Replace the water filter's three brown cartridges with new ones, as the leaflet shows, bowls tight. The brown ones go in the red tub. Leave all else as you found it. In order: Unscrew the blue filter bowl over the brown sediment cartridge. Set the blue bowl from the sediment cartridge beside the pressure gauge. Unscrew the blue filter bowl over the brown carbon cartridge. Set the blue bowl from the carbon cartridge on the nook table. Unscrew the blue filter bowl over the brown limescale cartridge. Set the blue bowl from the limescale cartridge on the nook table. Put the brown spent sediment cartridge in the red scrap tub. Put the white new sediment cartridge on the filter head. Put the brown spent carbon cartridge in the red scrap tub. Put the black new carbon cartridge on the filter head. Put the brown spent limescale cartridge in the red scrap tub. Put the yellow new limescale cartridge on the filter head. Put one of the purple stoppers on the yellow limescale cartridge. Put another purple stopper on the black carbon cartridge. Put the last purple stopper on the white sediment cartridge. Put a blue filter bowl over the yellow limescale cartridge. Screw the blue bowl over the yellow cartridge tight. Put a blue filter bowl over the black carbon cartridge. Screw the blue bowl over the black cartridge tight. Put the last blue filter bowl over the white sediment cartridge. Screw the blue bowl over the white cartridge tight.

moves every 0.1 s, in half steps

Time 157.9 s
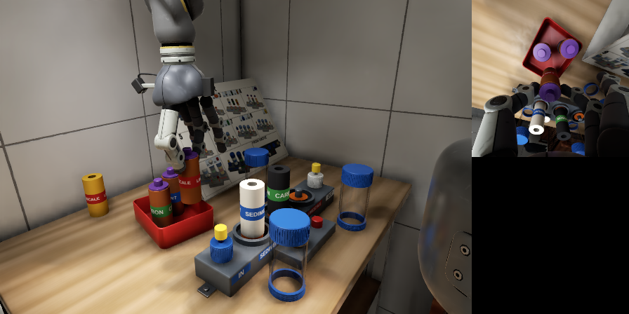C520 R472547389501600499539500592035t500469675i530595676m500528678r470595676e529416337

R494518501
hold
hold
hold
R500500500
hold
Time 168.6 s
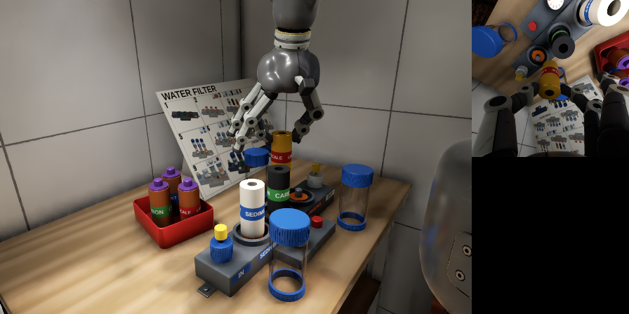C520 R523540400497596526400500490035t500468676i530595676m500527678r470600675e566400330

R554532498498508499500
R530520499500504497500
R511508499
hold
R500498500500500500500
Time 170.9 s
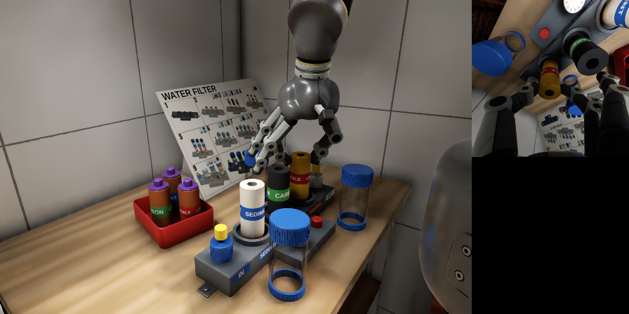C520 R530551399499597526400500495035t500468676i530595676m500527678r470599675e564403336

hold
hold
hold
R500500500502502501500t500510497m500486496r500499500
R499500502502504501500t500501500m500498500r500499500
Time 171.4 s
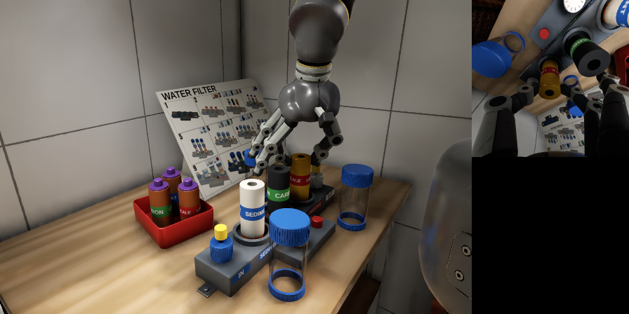C520 R530552399499596527400500496036t500468676i530595676m500527678r470599675e563403336

R498500499500504500500t500499500m500501500r500501500
R500500500t500497500m500502500r500501500
Rt500496500m500503500
Rt500493500i500507497m500508500r500505497
Rt500493500i500517491m500508500r500513492
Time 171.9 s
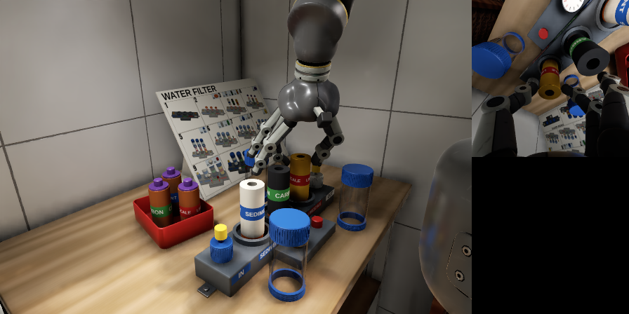C520 R530552399499596527400500497048t500462676i530598675m500534678r470602673e563403335

Rt500496500i500517490r500514491
Ri500516490r500514490
Ri500514490r500512491
R500496500i500511491r500510492
R500478500i500507494r500507494
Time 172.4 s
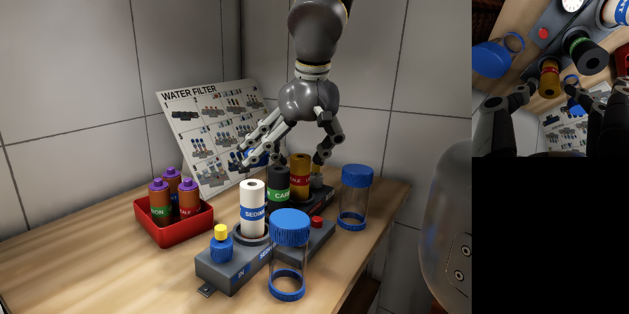C520 R530551399499596527400500497054t500460676i530620661m500538678r470622659e563403335

R500460500i500505496
R501450498r500503497
R500450500
R500460500
R500472500
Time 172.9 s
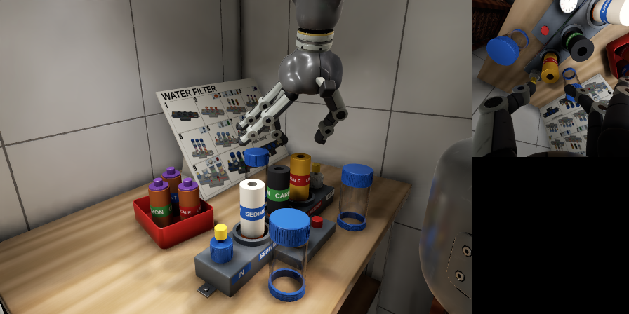C520 R530539399499596527400500497054t500460676i530623659m500538678r470622659e568398327

hold
R499496502
hold
R500500500
hold
Rt500492503m500508502
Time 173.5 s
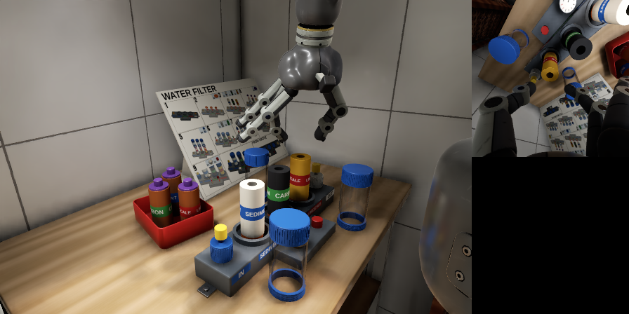C520 R530538399499596527400500497055t500460676i530623659m500538678r470622659e568398326

Rt500475505m500525504
Rt500459503m500541502
Rt500456498m500540498
Rm500529495
hold
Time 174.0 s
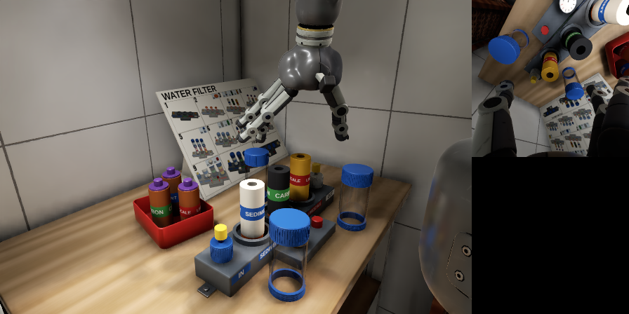C520 R530538399499596527400500497150t500412678i530623659m500586679r470622659e568398326

Rt500492497
hold
R496498499500502500500t500502499m500496500r500503498
R475484495497516503500t500511499m500488500
R450468492495534509500m500488500
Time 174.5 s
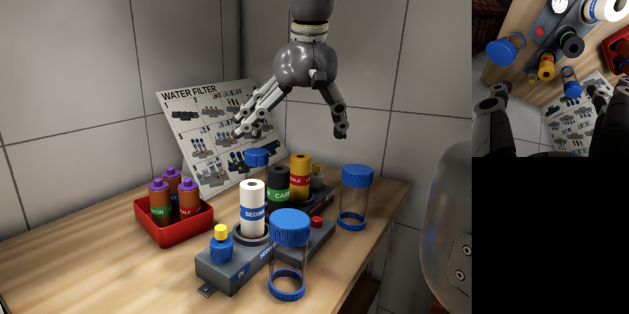C520 R526535399499597526400498506142t500416677i530623659m500581678r470624658e567397326

R421466486491558514500t500510499m500489500
R400472482488578518500t500508500m500489500e461508512
R393486482486590517500t500507500m500489500
R398500483484594516500t500507500m500489500
R402514484486594514500t500507500m500489500
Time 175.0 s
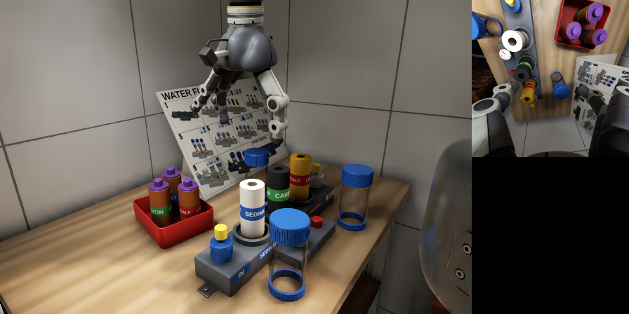C520 R499531394500599514437490577114t500427676i530623659m500565678r470625657e555400329

R406526485487594513500t500507500m500489500
R409544484488594511500t500508500m500488500
R412560484488592508500t500509500m500488500
R425568487491578505500t500509499m500488496
R442568491493560502500t500509499m500488490
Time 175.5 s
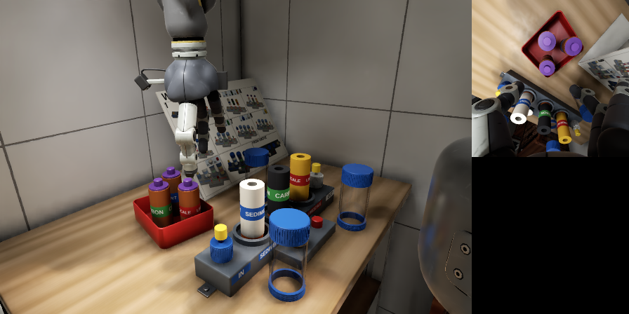C520 R476546390501600502515498599084t500438676i530623659m500546676r470625657e535413338

R464554493496540502500t500509500m500487485
R478538495499522502500t500510500m500488486
R490518500500510503500t500510500m500489491
R496506499t500511493m500490496
Rt500512488m500494499
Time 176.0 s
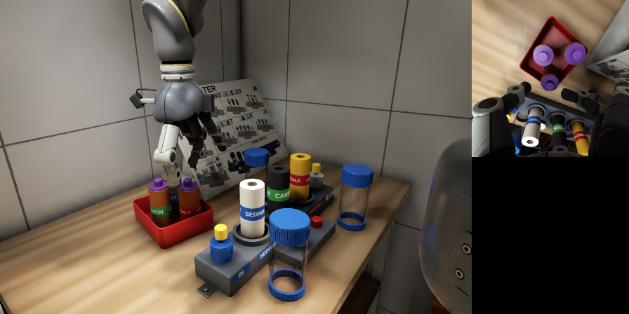C520 R471553389500600500531500595051t500453673i530623659m500528660r470625657e528419341

Rt500512485m500496500
Rt500513487
Rt500510492
Rt500507497
Rt500505500
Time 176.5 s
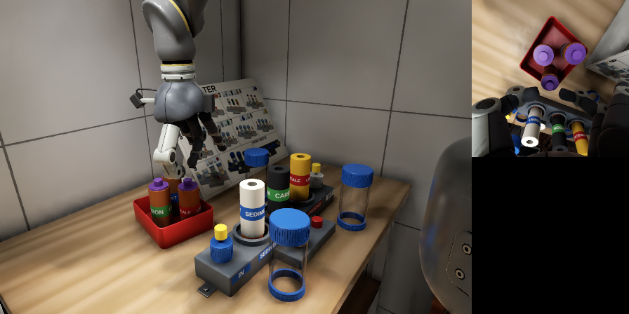C520 R471553389500600500531500595033t500469657i530623659m500525660r470625657e529419341

Rt500494504m500498499
Rt500503501m500499500
Rm500501500
Rt500505498m500501500
hold
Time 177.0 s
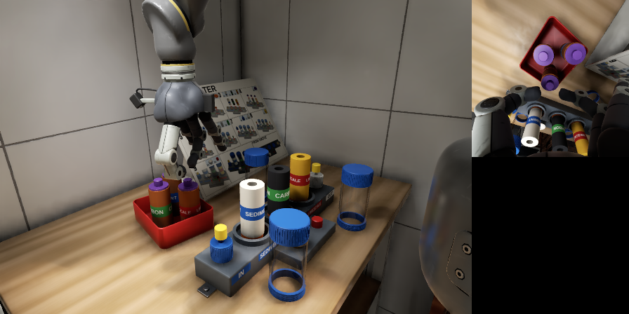C520 R471553389500600500531500595030t500472658i530623659m500525660r470625657e529419341

hold
R500510500
R503522500498500499500e500514513
R503528500
R502528501
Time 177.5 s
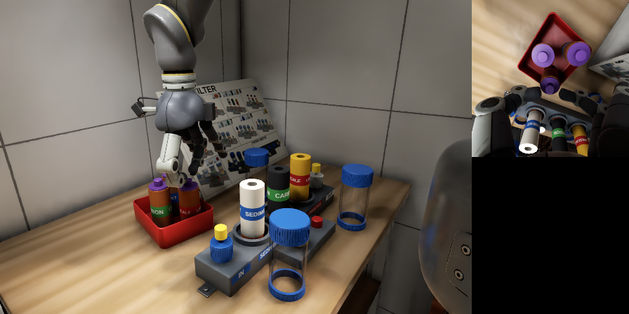C520 R472558389500600499530501595029t500472658i530623659m500525660r470625657e528422343

R500518500
R500510500
R500506500
R500502500
hold
Rt500503500m500496500
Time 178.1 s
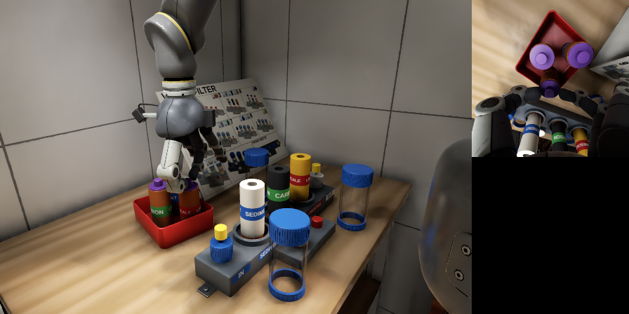C520 R472560389500600500531500595029t500472658i530623659m500525660r470625657e527423344

Rt500504500m500495500
hold
Rt500504500m500495500
Rm500495500
Rt500503500m500495500
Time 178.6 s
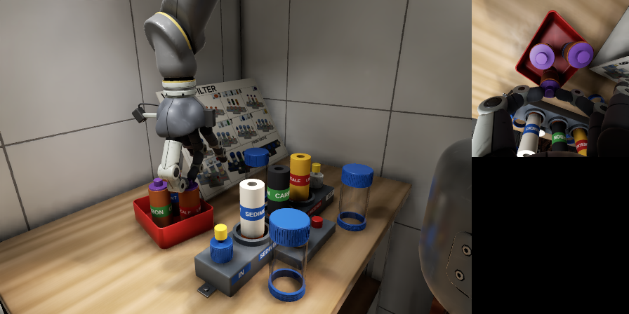C520 R472560389500600500531500595018t500477658i530623659m500518660r470625657e527423344

Rt500504499m500495500
Rt500501499m500499500
Ri500501499m500497498r500499501
Rt500503498i500497502m500494496r500494505
Rt500505497i500493506m500491495r500493506
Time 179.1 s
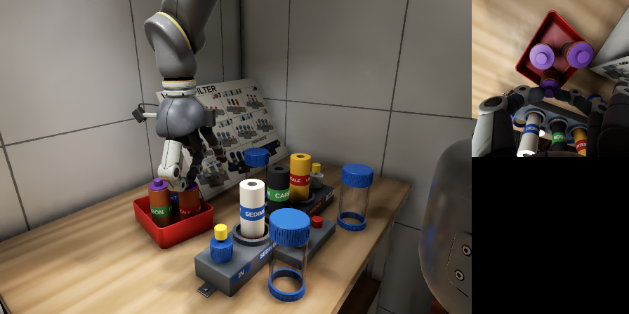C520 R472560389500600500531500595014t500478658i530621660m500515659r470623658e527423344

Ri500491507r500492506
Rt500506498i500493505m500492497r500492506
Ri500494504r500492506
Ri500494504m500492497r500492505
R500494500t500506497i500493504m500491496r500492505
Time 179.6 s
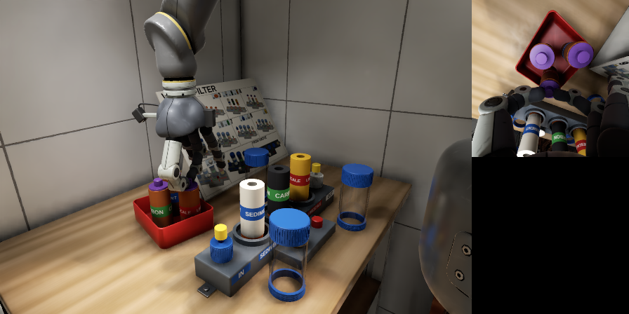C520 R472560389500600500531500595012t500479658i530610669m500515659r470611667e527423344

R501470498i500494504r500492505
R504440501i500495503r500492505
R517414504500496500500i500496502r500492505
R538402508500494500500i500498501r500492504
R569416513500492500500i500498501
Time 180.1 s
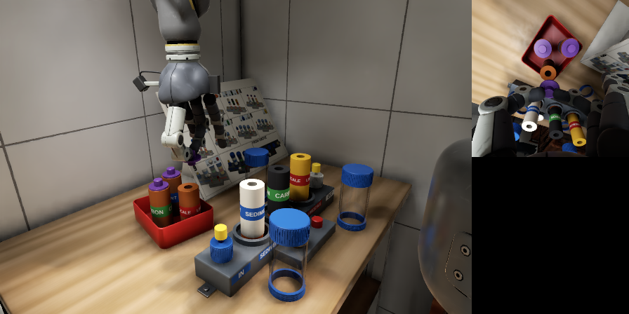C520 R476543390500600500528500596012t500479658i530602674m500515659r470599675e534413338

R596440519498490499500i500497501
R615466525498490499500i500498501r500498501
R625486525498490499500i500498501
R629504526498488499500i500497501
R625516528498488499500e560492508
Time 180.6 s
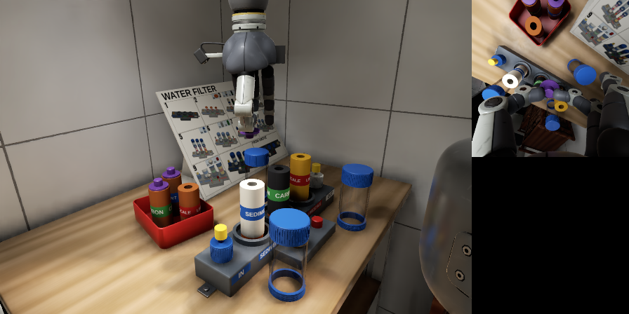C520 R507534396500600500518500598012t500479658i530598675m500515659r470595676e552403333

R610528524498492499500
R594534518498494499500i500498501
R565532512
R539524509501498498500
R520514504
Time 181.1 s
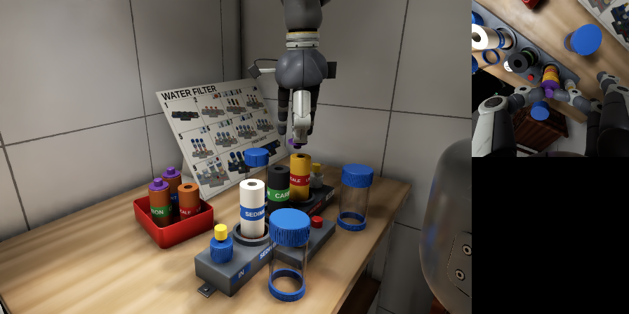C520 R529542401500600499512501599012t500479658i530595676m500515659r470595676e562405337

R507504501
hold
hold
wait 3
R500502500
R501506498
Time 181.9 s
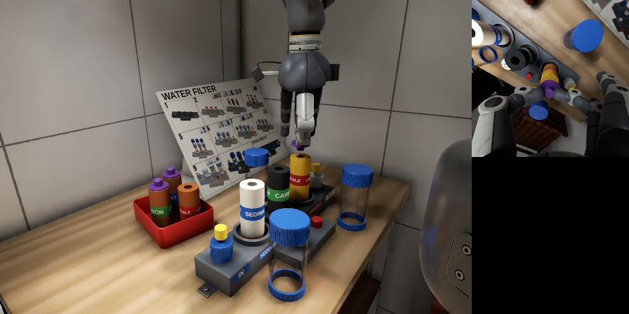C520 R530543401501600500512500599012t500479658i530595677m500515659r470595676e562405337

R501508498
R500510500499500502500
R500512500
R500512500
R500510500
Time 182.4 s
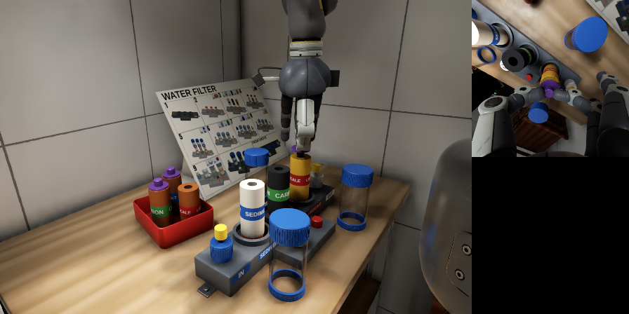C520 R530546401500600499512501599012t500479658i530595677m500515659r470595676e562406339

R500510500
R500510500
R500510500
R498510499
hold
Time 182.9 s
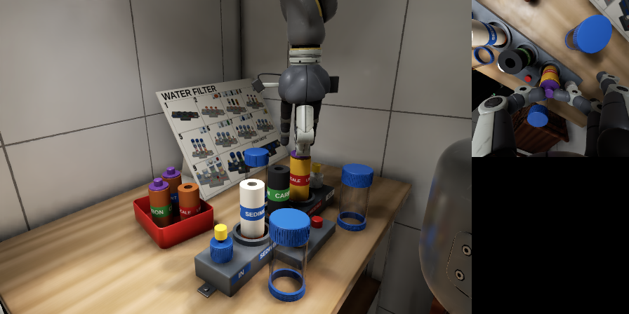C520 R530549401500600499512501599012t500479658i530595677m500515659r470595676e561408341

R500502500
hold
hold
R500500500500502500500t500504498m500494497
R500500500500504500500t500501499m500498499
Rt500499500m500501500
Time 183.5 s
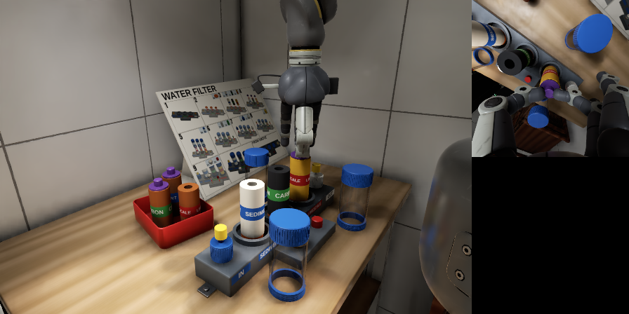C520 R530549401500600499514501599013t500479658i530595677m500515659r470595676e561408341

Rt500498500m500502500
Rt500496500m500503500
Rt500495500i500502499m500505500r500502499
Rt500494500i500516491m500508500r500515492
Rt500497500i500520488r500517491
